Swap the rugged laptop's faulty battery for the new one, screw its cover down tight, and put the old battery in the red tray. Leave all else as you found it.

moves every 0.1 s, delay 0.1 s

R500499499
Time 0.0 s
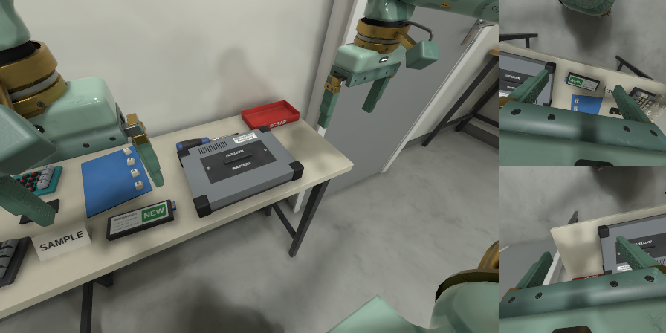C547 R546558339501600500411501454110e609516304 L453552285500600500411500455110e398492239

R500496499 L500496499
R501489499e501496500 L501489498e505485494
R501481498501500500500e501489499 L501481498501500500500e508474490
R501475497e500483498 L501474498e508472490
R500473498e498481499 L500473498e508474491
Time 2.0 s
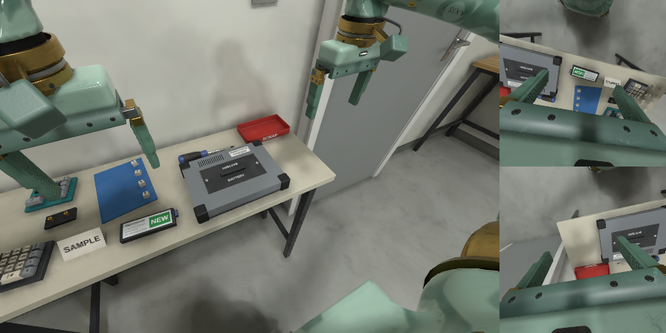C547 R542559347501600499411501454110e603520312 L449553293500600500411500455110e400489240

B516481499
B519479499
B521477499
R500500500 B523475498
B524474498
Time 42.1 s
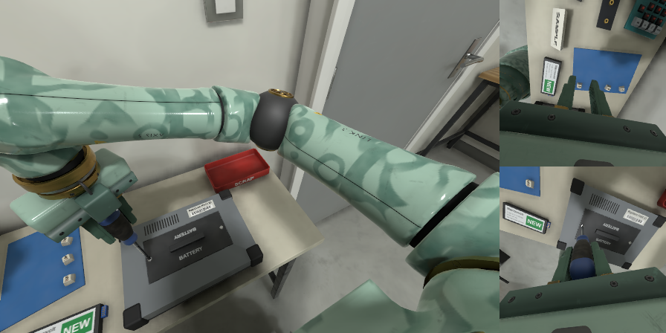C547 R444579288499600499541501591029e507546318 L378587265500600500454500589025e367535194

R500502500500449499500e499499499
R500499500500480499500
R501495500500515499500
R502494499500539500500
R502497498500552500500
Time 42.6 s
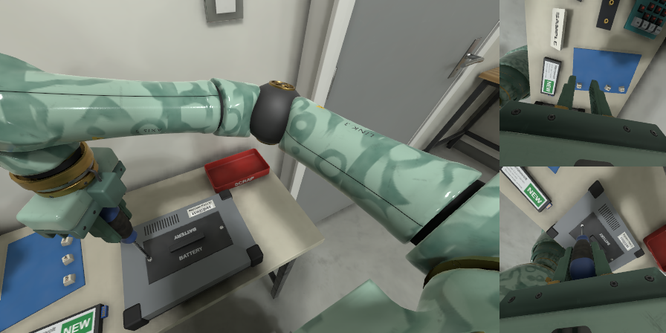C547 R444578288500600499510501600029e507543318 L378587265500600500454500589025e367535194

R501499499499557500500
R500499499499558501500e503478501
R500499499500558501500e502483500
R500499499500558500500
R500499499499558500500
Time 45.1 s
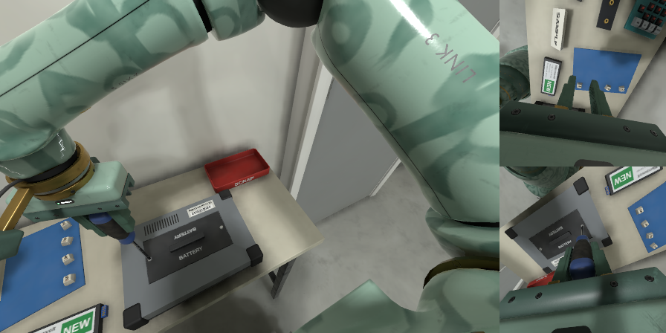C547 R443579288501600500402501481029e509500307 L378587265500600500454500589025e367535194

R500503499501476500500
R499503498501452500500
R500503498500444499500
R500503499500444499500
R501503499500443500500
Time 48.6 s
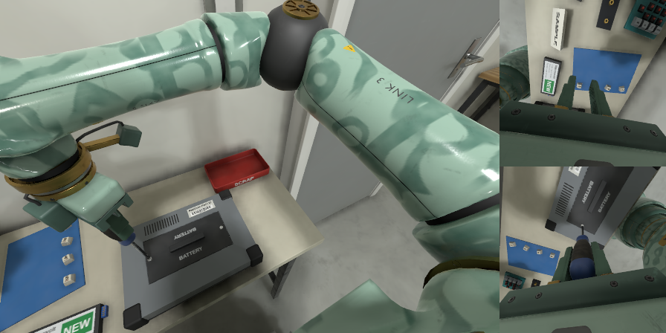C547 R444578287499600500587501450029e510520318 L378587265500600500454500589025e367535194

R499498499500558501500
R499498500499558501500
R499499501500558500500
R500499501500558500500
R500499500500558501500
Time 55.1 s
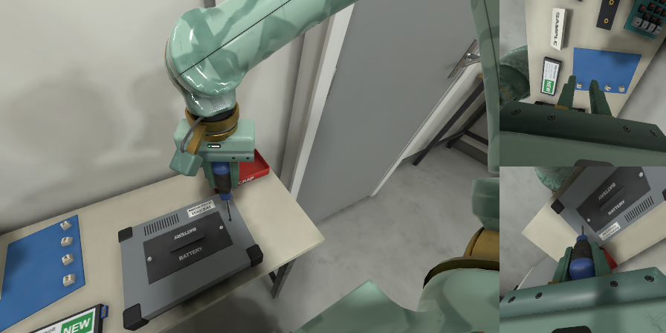C547 R486576308501600501400501503029e551490316 L378587265500600500454500589025e367535194

hold
R500499499500500500500
R500499499
R496500497
R489501494500500501500
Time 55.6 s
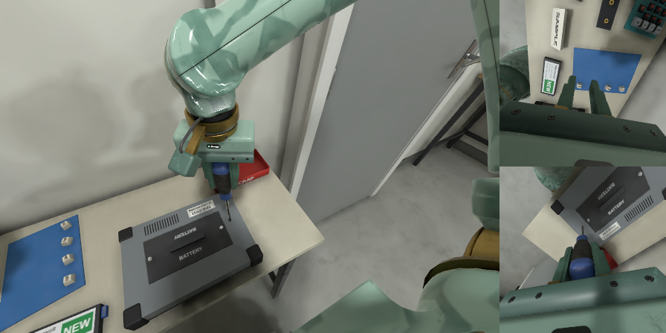C547 R485576308501600501400501503029e551490316 L378587265500600500454500589025e367535194

R487503494500500502500
R492504496
R497505498
R499506499
R500507499
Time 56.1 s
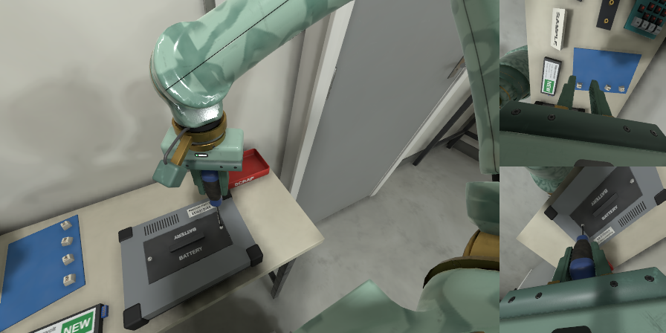C547 R481578306499600501400499503029e546491317 L378587265500600500454500589025e367535194

R500507500
R500505500
hold
R501503499
hold
hold
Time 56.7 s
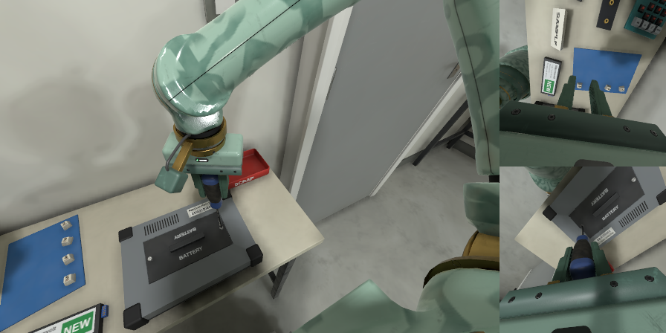C547 R481580306499600501400499503029e545492317 L378587265500600500454500589025e367535195

R500503499500476499500
R500504499500452499500
R500504500499444500500
R501504499499444500500
R500502499500444500500
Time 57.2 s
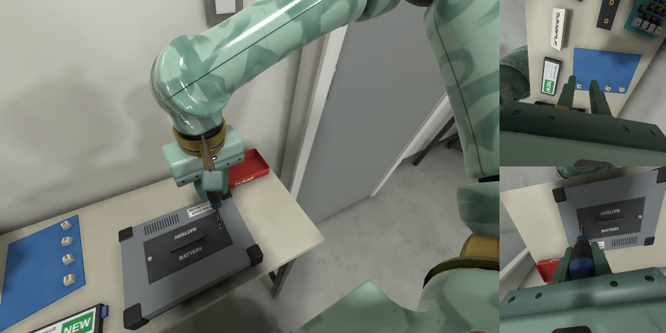C547 R480580306499600501420500440029e546498322 L378587265500600500454500589025e367535194

R500502498500443499500
R500502499499443499500
R501502499499443500500
R501502498499443500500
R501502498499443500500
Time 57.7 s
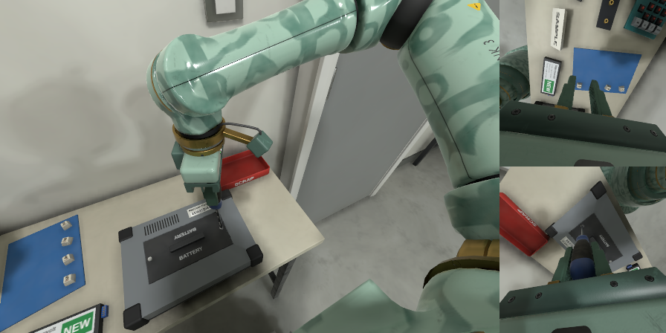C547 R480580306499600501515501401029e548511328 L378587265500600500454500589025e367535194

R501502498499444500500
R502502498499444500500
R502502498499443499500
R502502498499443499500
R502502499499444499500
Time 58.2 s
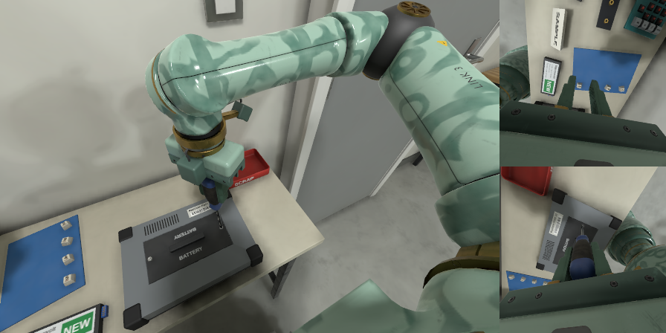C547 R481580306500600501594501465029e548522331 L378587265500600500454500589025e367535194

R502502499499444499500
R502502499499443499500e497526503
R502502499499443498500
R502502499499444498500
R502502499499443499500
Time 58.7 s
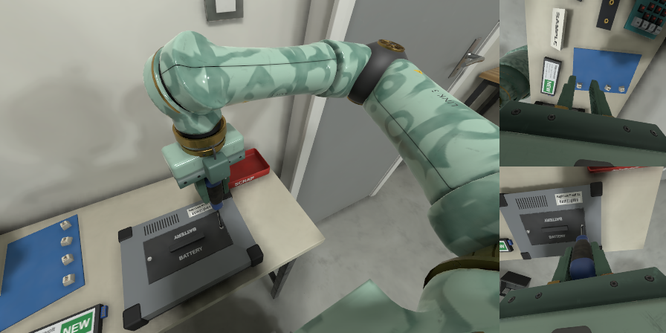C547 R481580305500600501576499565029e547534333 L378587265500600500454500589025e367535194

R502502499499443499500e496527499
R501501500499450499500
R501498500499480499500
R501494499499515500500
R501494498499539500500
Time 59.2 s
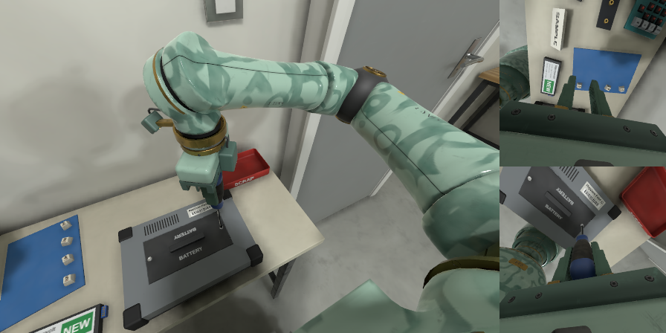C547 R481579306501600501518499598029e545543333 L378587265500600500454500589025e367535194

R500497499500552500500
R500499500500558501500e506480500
R500499500500558501500
R500499499500558500500
R500498499499558500500
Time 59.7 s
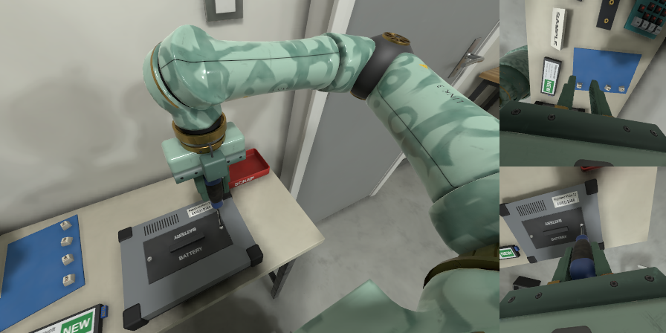C547 R481578305501600500593500537029e548531333 L378587265500600500454500589025e367535194

R500498499500558501500
R500499500500558501500
R500499500499558500500
R499499500499558500500e501480495
R499499500500558500500
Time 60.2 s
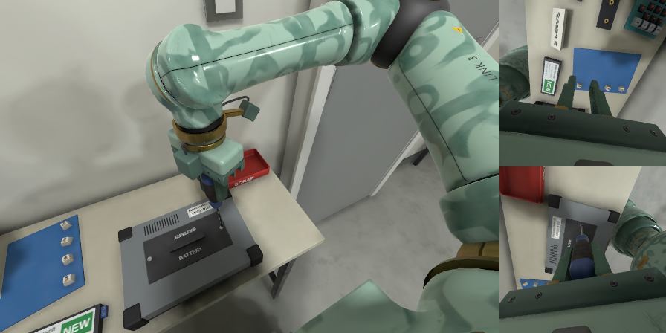C547 R481578306500600499574499432029e549518330 L378587265500600500454500589025e367535194

R500499500500558500500
R500499500500558501500
R500499500500558501500
R501499500500558500500
R501499500499558500500
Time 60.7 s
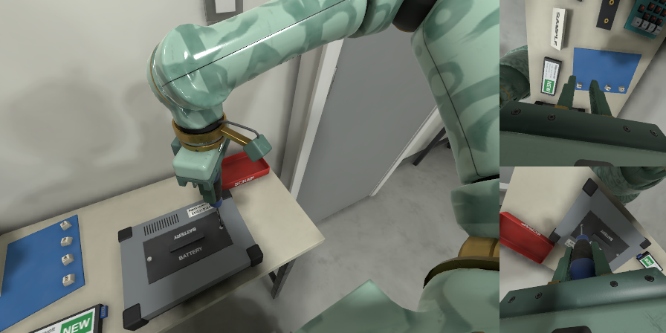C547 R481578306499600500471500404029e549505326 L378587265500600500454500589025e367535194

R500499500499558501500
R500499500500558501500
R501499500500558500500
R501499500500554500500e494482487
R501500500500534500500e498495496
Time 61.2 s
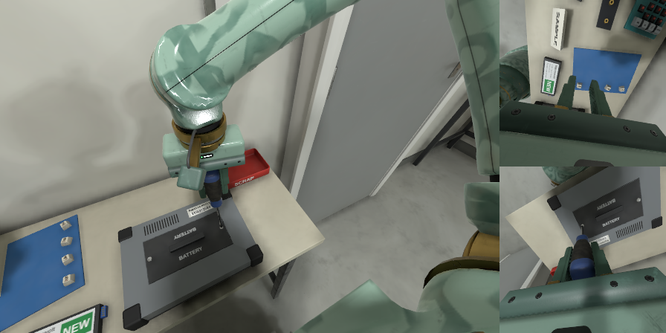C547 R481578306500600501401500483029e546492318 L378587265500600500454500589025e367535194

R501502500
R500504500
R500505499
hold
hold
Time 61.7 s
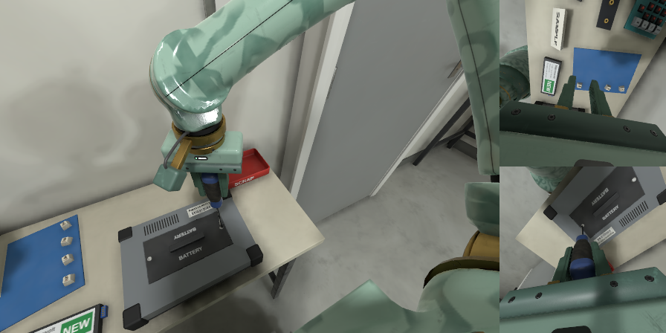C547 R481579306500600502400500503029e545491317 L378587265500600500454500589025e367535195

hold
R501505500500476500500
R501505500500452500500
R501505500499444500500
R500505500499444500500
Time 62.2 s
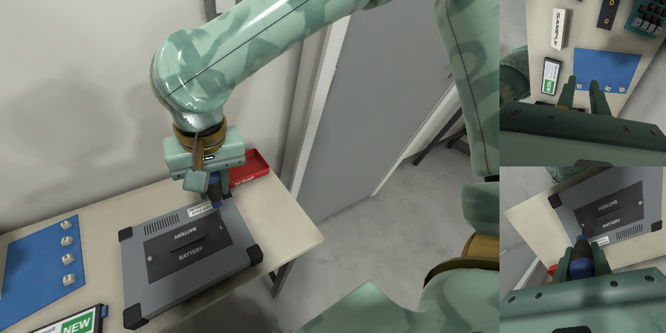C547 R481579306499600502409500458029e546495320 L378587265500600500454500589025e367535195

R500505499500443500500
R500505499500443500500
R500505499500443499500
R501505500500443499500
R501505499500443500500
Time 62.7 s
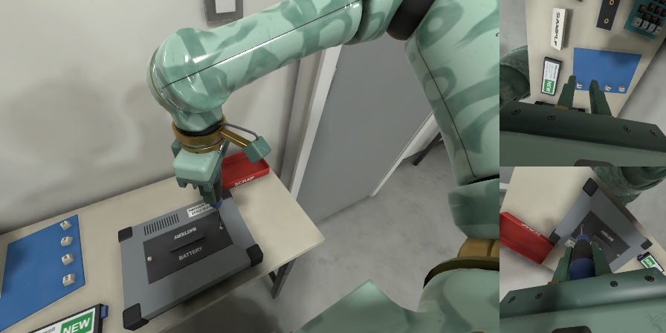C547 R481579306499600500493500400029e549508327 L378587265500600500454500589025e367535194

R501505499500443500500
R501505499499443500500
R501505499499443499500
R501505498499443499500
R502505498499443500500
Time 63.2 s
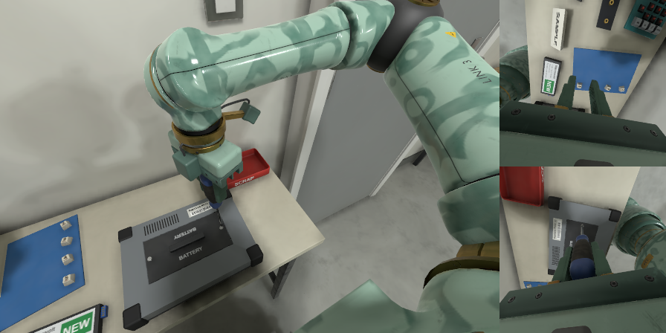C547 R481579306500600500584500446029e549519331 L378587265500600500454500589025e367535194

R502505499499443500500e500530505
R502505499499443499500e498529504
R501505499499443499500e498527503
R501505499499443499500e497527502
R501505500499443499500e497528501
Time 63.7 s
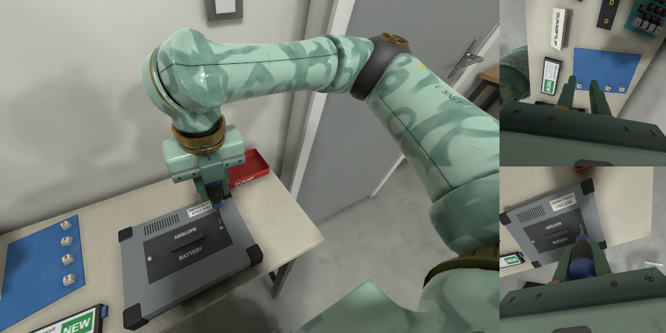C547 R481579306501600501588499548029e547531333 L378587265500600500454500589025e367535194

R501505500498443500500
R502502500499444499500
R501501500500449499500
R501497499500480500500e500498500
R501494499499515500500
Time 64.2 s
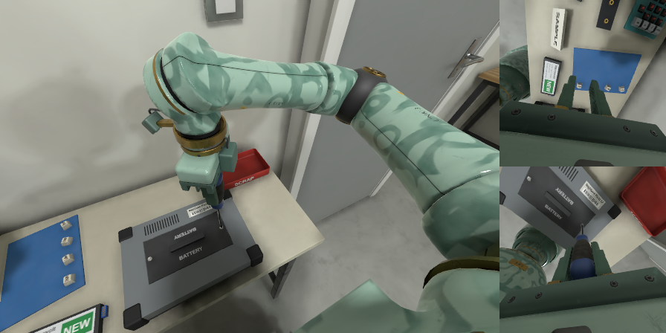C547 R481580306501600501511498599029e545543333 L378587265500600500454500589025e367535194

R501495499499539500500
R500497499500553501500
R499498499500557501500
R500499500500558501500
R500499500499558500500e504480498
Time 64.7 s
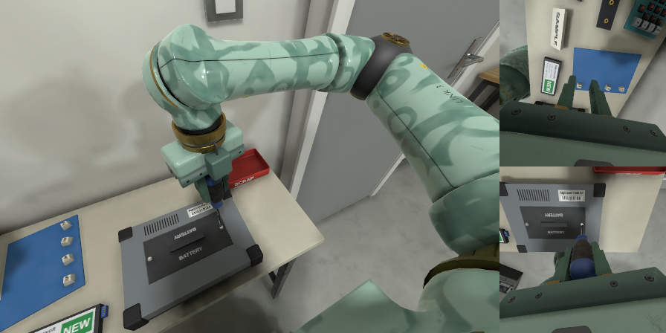C547 R481578305501600500583500556029e547531333 L378587265500600500454500589025e367535194

R499499500499558500500
R499499500500558500500
R500499499500558501500e502483496
R500499499500558501500
R500500500500558500500
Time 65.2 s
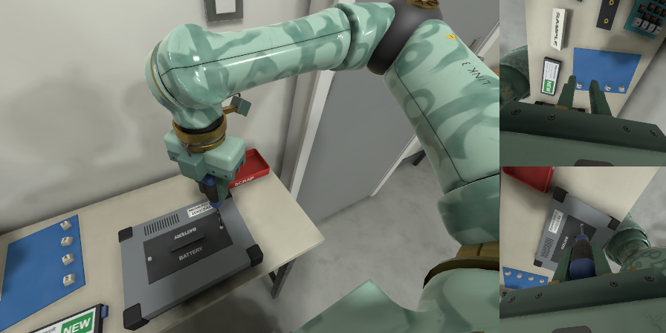C547 R481578306499600499587500450029e549520331 L378587265500600500454500589025e367535194

R500499501499558500500
R500499500499558501500
R500499500500558500500
R500499500500558500500
R500499500500558501500
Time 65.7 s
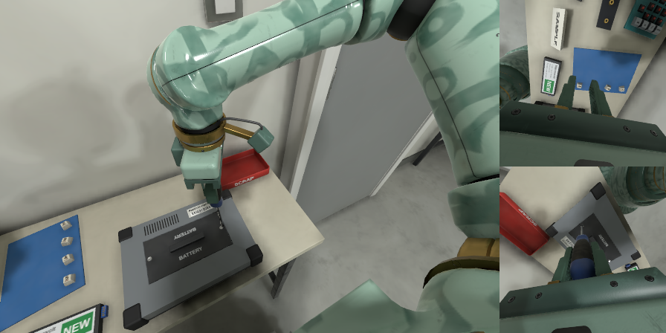C547 R481579306499600500493500400029e549508327 L378587265500600500454500589025e367535194

R501499501500558501500
R501499501499558501500
R501499500499558500500
R501499499500558500500
R501499500500554501500e495482486
